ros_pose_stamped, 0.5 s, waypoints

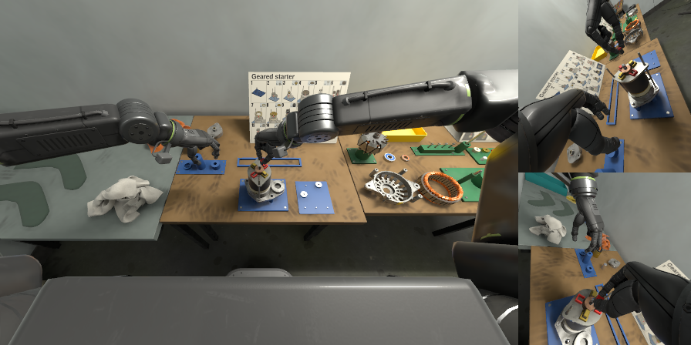R 423 -10 246, -11 13 -99, 76 65 0, 0, tips 14 31 104, 14 47 105, 5 38 52, -8 35 47, -18 35 43. L 449 159 216, 0 0 -100, -57 82 0, 39, tips 13 -14 104, 20 -65 105, 5 -66 105, -8 -34 56, -18 -33 50. Base. Head 0 56. Camera 124 1 625, 56 0 -83, 0 -100 0
right_pose: {position: {x: 0.4234, y: -0.0099, z: 0.2464}, orientation: {x: -0.417, y: -0.905, z: -0.035, w: 0.077}}
right_gripper: {position: 0.0000}
right_thumb: {thumb_x: 0.0136, thumb_y: 0.0306, thumb_z: 0.1041}
right_index: {index_x: 0.0138, index_y: 0.0473, index_z: 0.1049}
right_middle: {middle_x: 0.0054, middle_y: 0.0380, middle_z: 0.0523}
right_ring: {ring_x: -0.0080, ring_y: 0.0351, ring_z: 0.0473}
right_little: {little_x: -0.0184, little_y: 0.0348, little_z: 0.0430}
left_pose: {position: {x: 0.4493, y: 0.1585, z: 0.2163}, orientation: {x: -0.298, y: 0.955, z: -0.002, w: 0.001}}
left_gripper: {position: 0.0389}
left_thumb: {thumb_x: 0.0129, thumb_y: -0.0139, thumb_z: 0.1041}
left_index: {index_x: 0.0201, index_y: -0.0653, index_z: 0.1053}
left_middle: {middle_x: 0.0049, middle_y: -0.0655, middle_z: 0.1048}
left_ring: {ring_x: -0.0082, ring_y: -0.0335, ring_z: 0.0558}
left_little: {little_x: -0.0181, little_y: -0.0333, little_z: 0.0503}
base: {forward: 0.0000, left: 0.0000, turn_left: 0.000}
head: {pan: 0.000, tilt: 0.978}

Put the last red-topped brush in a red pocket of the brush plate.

right_pose: {position: {x: 0.4179, y: 0.0145, z: 0.2076}, orientation: {x: -0.382, y: -0.920, z: -0.031, w: 0.079}}
right_gripper: {position: 0.0002}
right_thumb: {thumb_x: 0.0152, thumb_y: 0.0416, thumb_z: 0.1005}
right_index: {index_x: 0.0155, index_y: 0.0363, index_z: 0.1007}
right_middle: {middle_x: 0.0054, middle_y: 0.0379, middle_z: 0.0521}
right_ring: {ring_x: -0.0090, ring_y: 0.0361, ring_z: 0.0463}
right_little: {little_x: -0.0181, little_y: 0.0349, little_z: 0.0431}
left_pose: {position: {x: 0.4494, y: 0.1590, z: 0.2163}, orientation: {x: -0.298, y: 0.955, z: -0.003, w: 0.001}}
left_gripper: {position: 0.0387}
left_thumb: {thumb_x: 0.0127, thumb_y: -0.0135, thumb_z: 0.1041}
left_index: {index_x: 0.0201, index_y: -0.0655, index_z: 0.1053}
left_middle: {middle_x: 0.0049, middle_y: -0.0656, middle_z: 0.1048}
left_ring: {ring_x: -0.0083, ring_y: -0.0339, ring_z: 0.0552}
left_little: {little_x: -0.0174, little_y: -0.0335, little_z: 0.0499}
base: {forward: 0.0001, left: 0.0001, turn_left: 0.000}
head: {pan: 0.001, tilt: 0.976}
